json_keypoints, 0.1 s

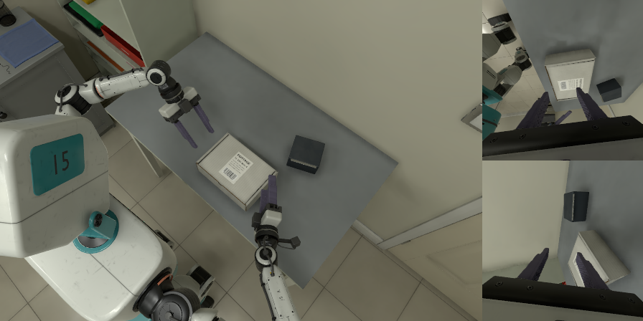R 486 -201 977, 80 51 -31, -38 3 -93, 70. L 484 83 1007, -4 -57 -82, 100 -8 0, 70. Base. Camera 146 -348 1932, 34 26 -90, 61 -79 0
{"right": {"points": [389.9, -262.8, 1014.6, 502.9, -202.4, 1019.1, 468.9, -199.9, 935.6]}, "left": {"points": [489.3, 151.4, 1105.2, 529.0, 79.8, 1006.7, 439.4, 86.7, 1006.5]}, "base": [0.0, 0.0, 0.000]}

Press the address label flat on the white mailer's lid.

{"done": true}
